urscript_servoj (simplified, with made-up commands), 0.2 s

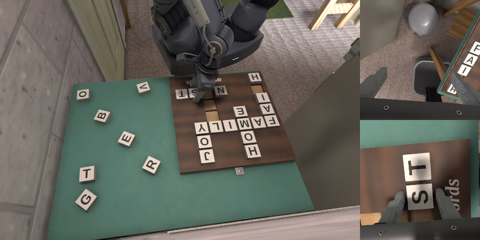R joints -20 20 -8 129 -38 48 148, 317 -207 33, -5 -20 -98, -96 27 0, 53. L joints -17 25 -7 73 -17 87 13, 501 201 244, 0 0 -100, 0 -100 0, 110. Torso joints 482. Base. Camera 697 -434 615, -44 20 -88, 38 92 1
right: servoj([-0.3482, 0.3417, -0.1444, 2.2592, -0.6586, 0.8438, 2.5796])
right: rq_move(132)
left: servoj([-0.2974, 0.4303, -0.1144, 1.2681, -0.2964, 1.5174, 0.2185])
left: rq_move(0)
set_torso([0.482])
set_base([0.000, 0.000, 0.0000])

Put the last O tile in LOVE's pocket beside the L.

right: servoj([-0.3573, 0.2904, -0.1332, 2.2475, -0.6301, 0.9048, 2.5493])
set_base([0.000, 0.000, 0.0005])
